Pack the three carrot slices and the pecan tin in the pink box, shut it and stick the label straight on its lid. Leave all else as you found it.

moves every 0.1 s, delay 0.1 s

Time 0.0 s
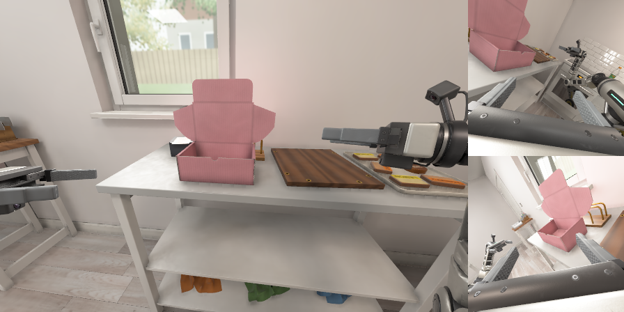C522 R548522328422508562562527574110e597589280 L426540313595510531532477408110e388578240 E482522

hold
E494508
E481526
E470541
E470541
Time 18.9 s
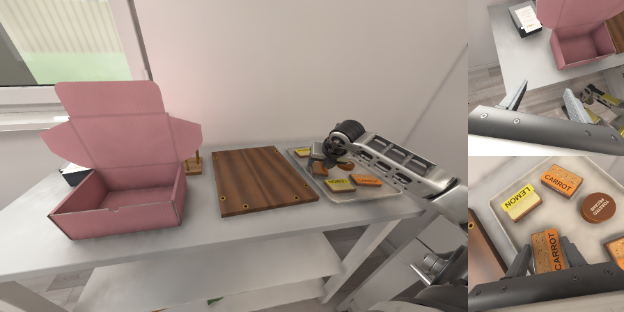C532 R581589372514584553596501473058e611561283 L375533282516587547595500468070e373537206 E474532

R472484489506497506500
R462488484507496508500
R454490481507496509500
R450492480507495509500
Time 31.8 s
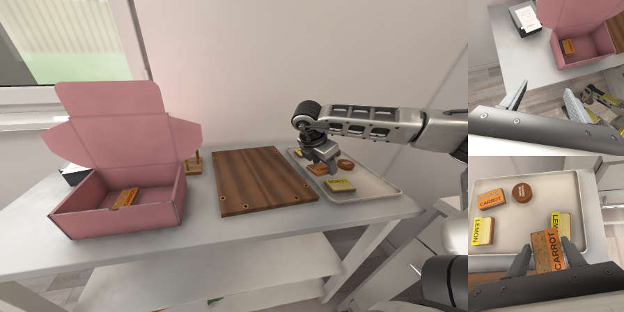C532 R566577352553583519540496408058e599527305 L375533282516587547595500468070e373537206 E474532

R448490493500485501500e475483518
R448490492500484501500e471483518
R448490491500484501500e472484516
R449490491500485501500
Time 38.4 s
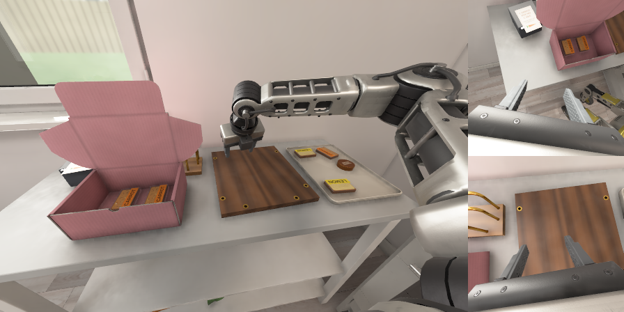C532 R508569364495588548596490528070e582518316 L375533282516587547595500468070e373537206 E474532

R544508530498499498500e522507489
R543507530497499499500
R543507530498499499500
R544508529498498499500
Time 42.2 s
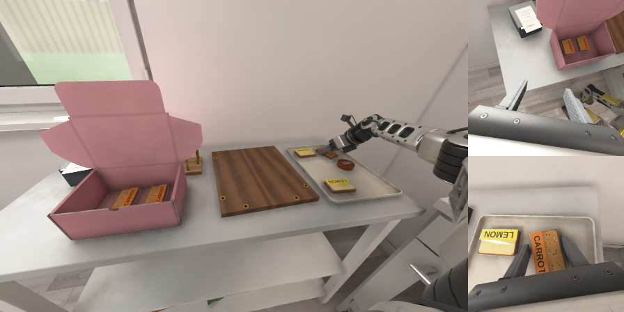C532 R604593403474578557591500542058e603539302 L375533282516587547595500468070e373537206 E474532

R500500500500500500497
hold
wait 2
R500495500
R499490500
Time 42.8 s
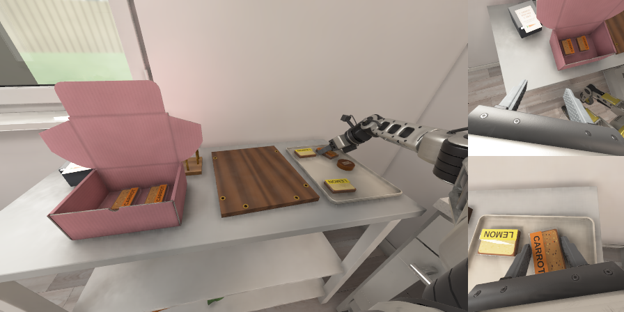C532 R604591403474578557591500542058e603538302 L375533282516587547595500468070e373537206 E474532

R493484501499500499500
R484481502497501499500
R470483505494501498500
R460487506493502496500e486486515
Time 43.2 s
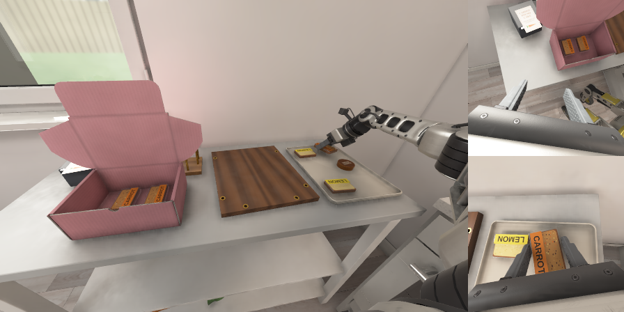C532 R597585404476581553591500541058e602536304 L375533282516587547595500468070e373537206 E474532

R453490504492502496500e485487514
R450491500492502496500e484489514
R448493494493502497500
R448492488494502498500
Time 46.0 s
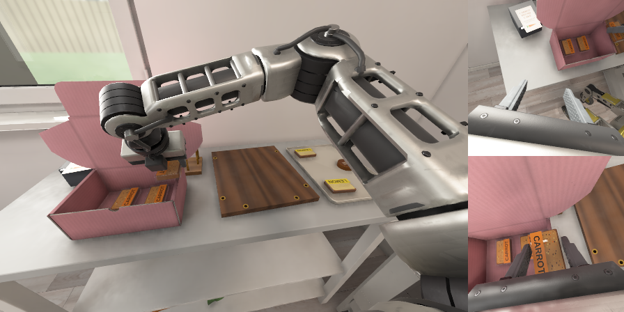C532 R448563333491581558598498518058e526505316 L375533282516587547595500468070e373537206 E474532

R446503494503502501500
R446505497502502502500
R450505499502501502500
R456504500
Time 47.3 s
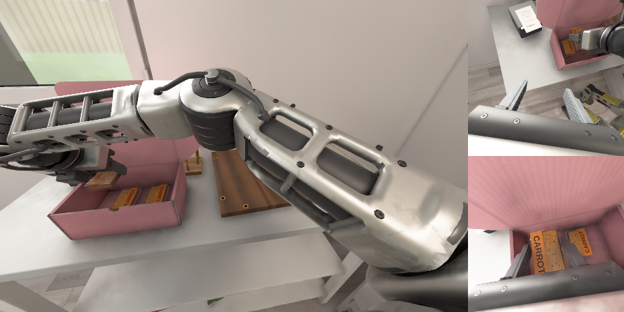C532 R417569332491578562599500515058e494518300 L375533282516587547595500468070e373537206 E474532

R499531507500501500500
R499533507
R499530506
R500523505
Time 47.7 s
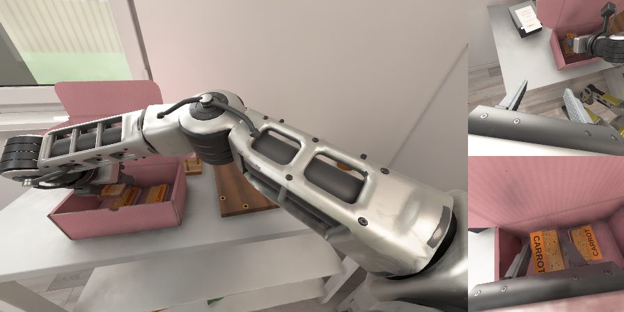C532 R417581335492578562599500514058e493526301 L375533282516587547595500468070e373537206 E474532

R500517503
R500511501
R500507500500500500512
R500503500
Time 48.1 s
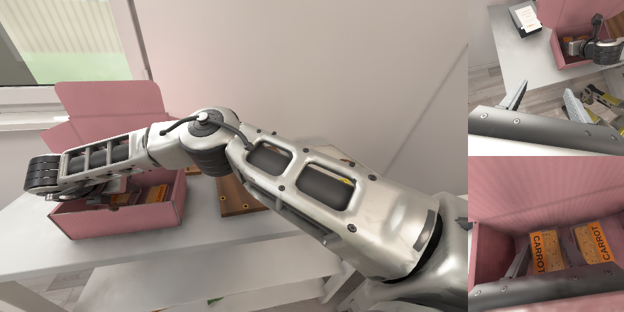C532 R417588336491578562599500514070e492529301 L375533282516587547595500468070e373537206 E474532

hold
hold
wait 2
R500495500
R500488499
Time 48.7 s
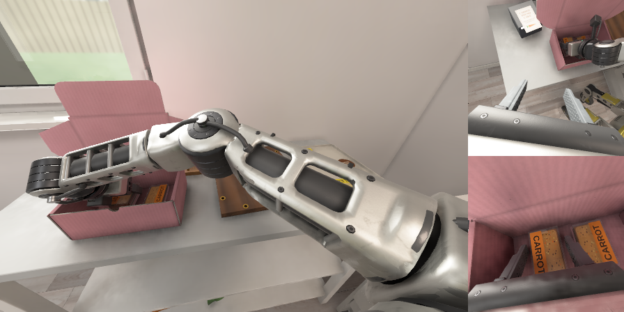C532 R417588336491578562599500514070e492529301 L375533282516587547595500468070e373537206 E474532

R502477498
R504468496
R509460494499500500500e512470503
R515456493e518467506
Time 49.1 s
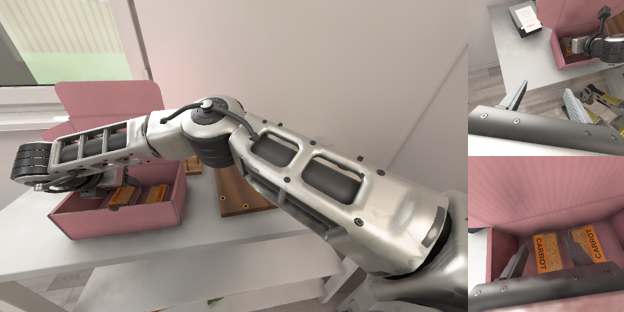C532 R418577334491578562599500514070e495520302 L375533282516587547595500468070e373537206 E474532

R524456496497500501500e527468513
R532460498496500501500
R538464500495499500500
R541467502494499500500
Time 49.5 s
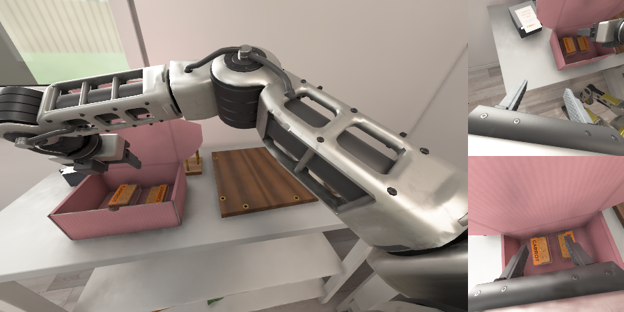C532 R432556333490581557599502515070e510506308 L375533282516587547595500468070e373537206 E474532

R543469505494500501500
R544472507495500501500
R546478511495499500500
R548483515494499500500
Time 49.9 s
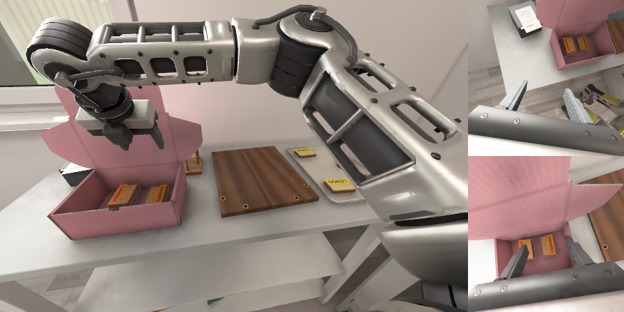C532 R449545335488585552599505516070e530500315 L375533282516587547595500468070e373537206 E474532

R549487517494500500500
R550489519494500500500
R549492520494499500500
R549495522495499500500
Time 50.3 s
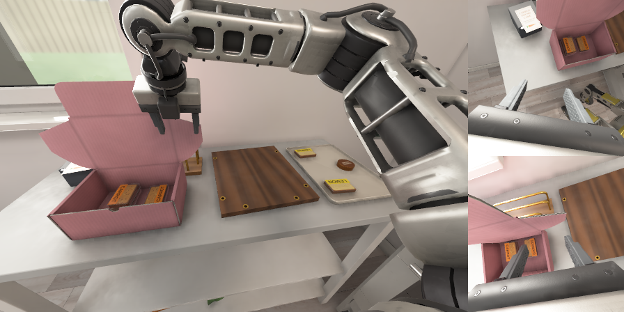C532 R471539342486589544598507517070e552502318 L375533282516587547595500468070e373537206 E474532

R548500523495500499500e542509498
R548503524495500499500
R547504525496499500500
R547505525496499500500
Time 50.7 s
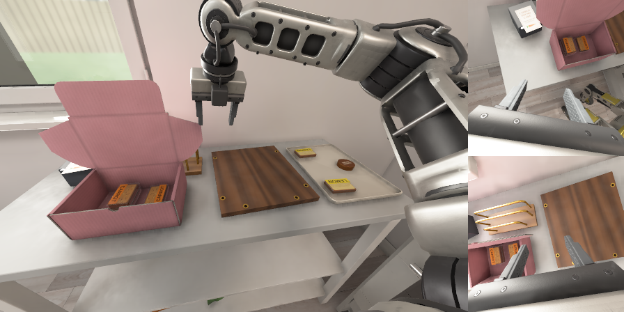C532 R493539353486592537598508517070e571507317 L375533282516587547595500468070e373537206 E474532

R547507525496500500500
R547509525496500499500
R547512526496500499500
R546513526497500500500
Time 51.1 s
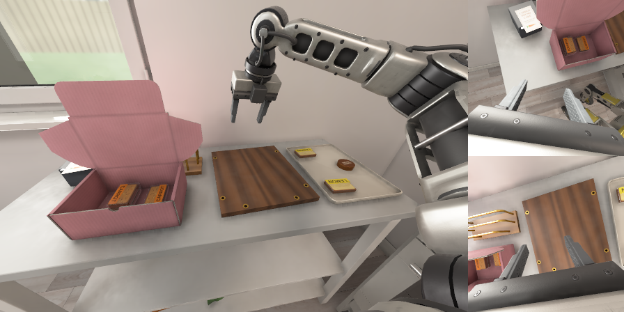C532 R516543365486594530598509518070e583515314 L375533282516587547595500468070e373537206 E474532

R546514526497500500500e519510492
R546514525497499499500
R546515524498499499500
R546517524498500499500
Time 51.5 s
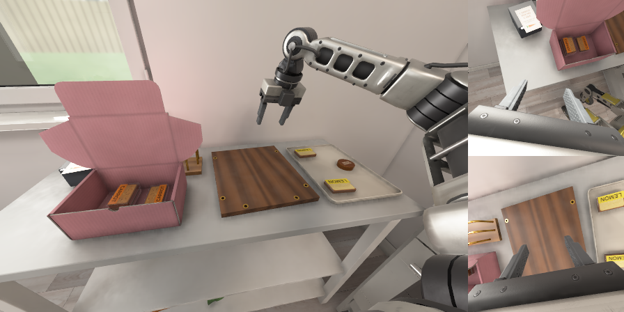C532 R537550376486596526598509518070e590520311 L375533282516587547595500468070e373537206 E474532

R546517523498500500500
R546518522498500500500
R546519522
R546520522499500499500
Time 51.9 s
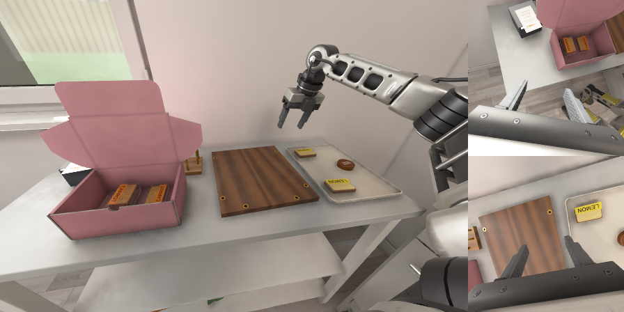C532 R555557385486596523598510518070e593524310 L375533282516587547595500468070e373537206 E474532

R547520520
R546520519
R547521517501500499500
R547522514502500499500
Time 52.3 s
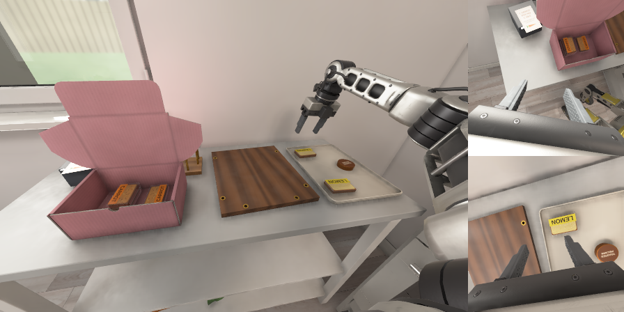C532 R576566393486597521598510518070e592527312 L375533282516587547595500468070e373537206 E474532

R547522510504500499500
R547522506506500499500
R546522498508501499500
R543520490510502499500
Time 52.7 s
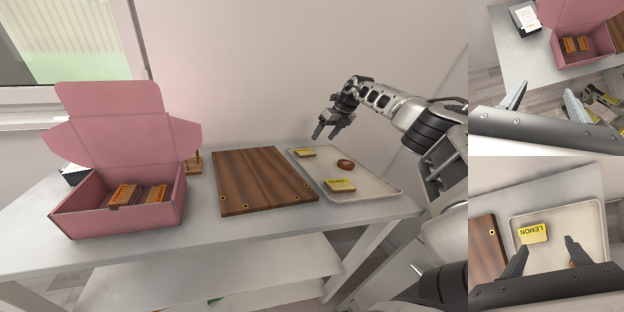C532 R597576397487595528598507519070e596532309 L375533282516587547595500468070e373537206 E474532

R533514481513502500500
R523509474514502500503
R515505468515502500500
R508502463516502500500e532516435 Le499500500
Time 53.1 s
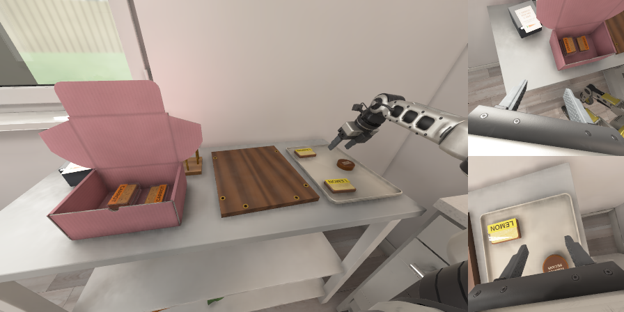C532 R611582386490586549599502516073e614537286 L375533282516587547595500468070e373537206 E474532

R502499466514501500500e522514443
R500499476510501501500e511512463
R499500488505500501500e505505479
Re501502494
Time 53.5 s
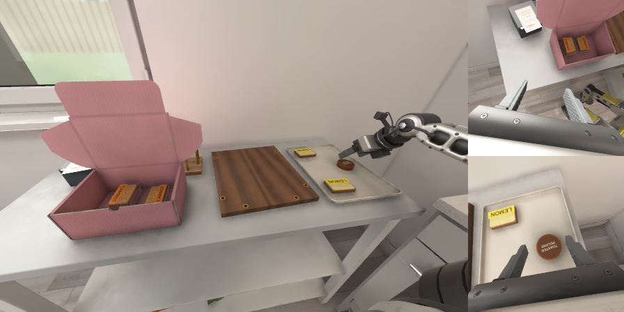C532 R612582375491577563599500514073e620543268 L375534282516587547595500468070e373537206 E474532

R500500499 Le500502502
hold
hold
R500500501
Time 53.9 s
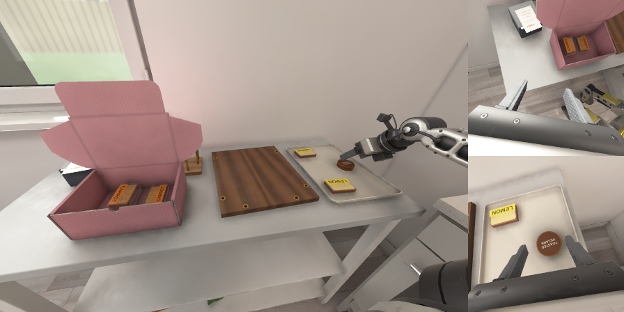C532 R612582374490577563599500515073e620543268 L375533282516587547595500468070e373537206 E474532

R500503502
R500507504
R501512506
R502516506500501499500
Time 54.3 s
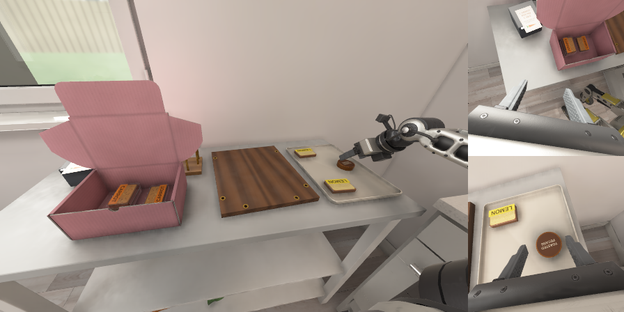C532 R612584376490577563599501515073e620543270 L375533282516587547595500468070e373537206 E474532

R501517504
R500516502500500500497
R500512500500500500497
R500508500500500500497
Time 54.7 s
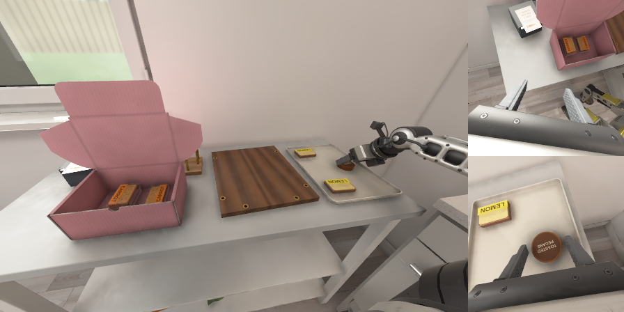C532 R613591377491578563599500514070e620542271 L375533282516587547595500468070e373537206 E474532

R500504500
R500501500500500500497
hold
R500500500500500500497
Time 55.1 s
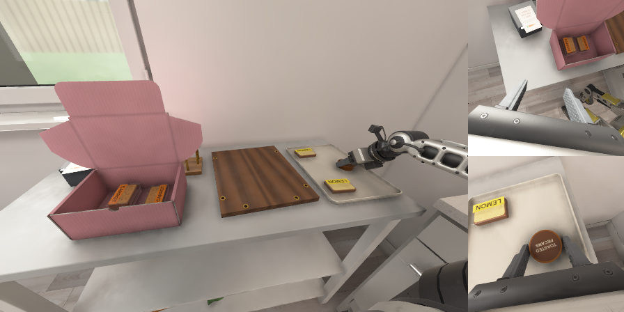C532 R613593377491578563599500514064e620542271 L375533282516587547595500468070e373537206 E474532

hold
R500500500500500500497
hold
R500500500500500500497
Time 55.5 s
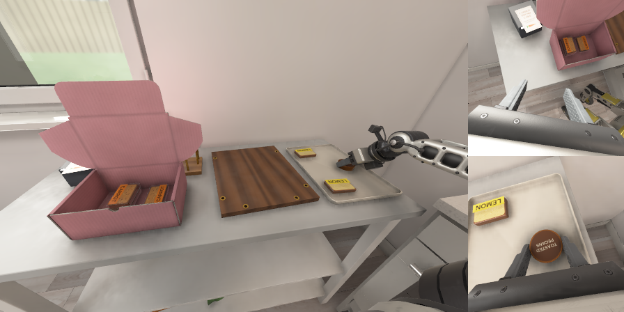C532 R613593377491578563599500514058e620542271 L375533282516587547595500468070e373537206 E474532

hold
R500500500500500500497
R500500500500500500497
R500500500500500500497
R500500500500500500497
R500500500500500500497
R500497500500500500497
R500493500500500500497
R496488500500500500497
R489483501499500500497
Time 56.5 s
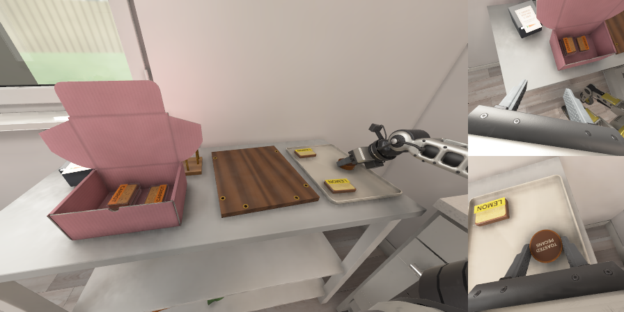C532 R612591377491578562599500514058e620542271 L375533282516587547595500468070e373537206 E474532

R478482502498500499497
R466485503496500498497
R457489502496501499500
R451491499496501499500
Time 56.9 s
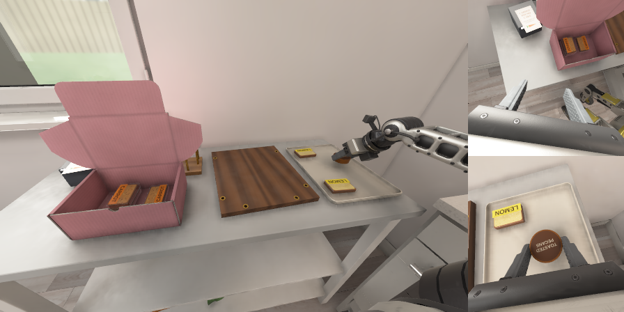C532 R598583378493581559599499514058e619540276 L375533282516587547595500468070e373537206 E474532

R448492496496500499497
R447493493497500499497
R448492490498500499497
R449491487
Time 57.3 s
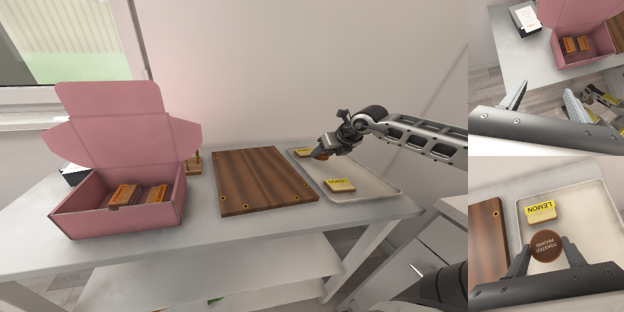C532 R575579375495583555599497513058e615538284 L375533282516587547595500468070e373537206 E474532

R449491485
R450491484500500500497
R450491483
R450491482500500501500
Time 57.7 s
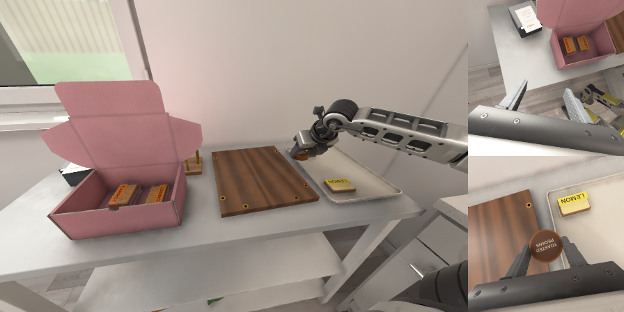C532 R555576369495583555599497513058e611536292 L375533282516587547595500468070e373537206 E474532

R451490481501500501500e482490524 Le499500500
R451490480e478487526
R451490480501500501500
R451491481501500501500
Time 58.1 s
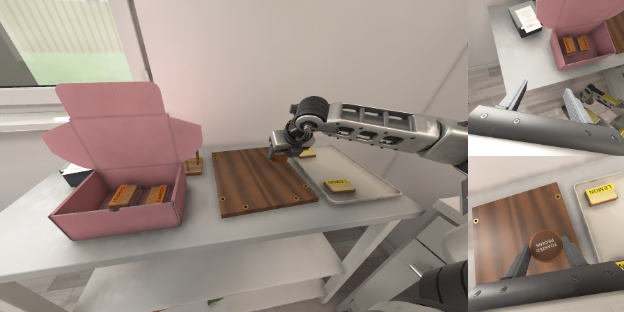C532 R533572361495582556599498513058e601531304 L375533282516587547595500468070e373538207 E474532

R451491481501499501497
R450491480502499501500
R450492480e456486526
R450492482501500500500e454484523
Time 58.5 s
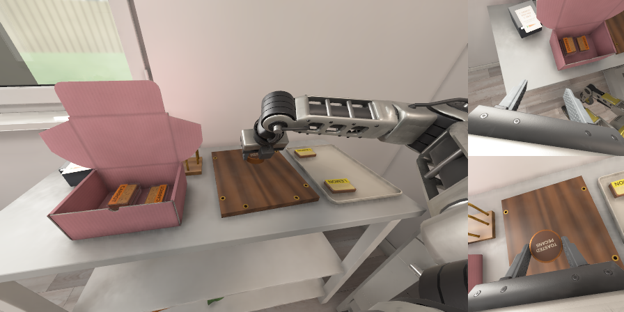C532 R511567352493581559599499514058e584526317 L375533282516587547595500468070e373538206 E474532

R450492482502500501500
R450493483502499501500
R450494484
R449495485501499501500
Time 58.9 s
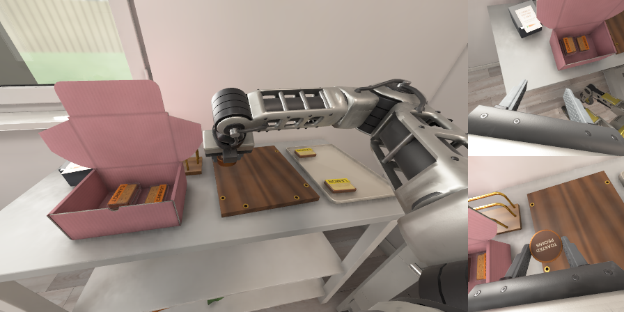C532 R489564345492579560599499514058e561521324 L375533282516587547595500468070e373537207 E474532

R448496485502500501500e446492503
R448498487502500501500e445493498
R447500488e448497495
R447502490501499501500e448500491
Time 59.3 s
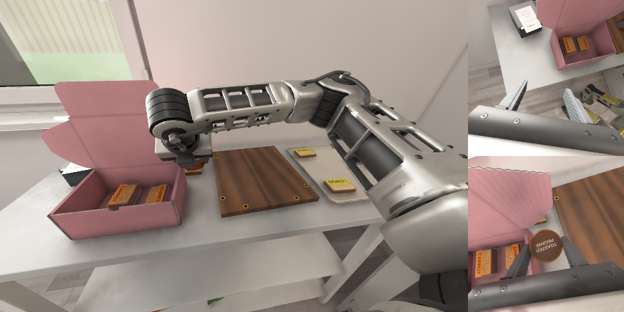C532 R465563339492578562599499514058e536519324 L375533282516587547595500468070e373537207 E474532

R450504492
R454506495501499501497
R463506497
R475504498
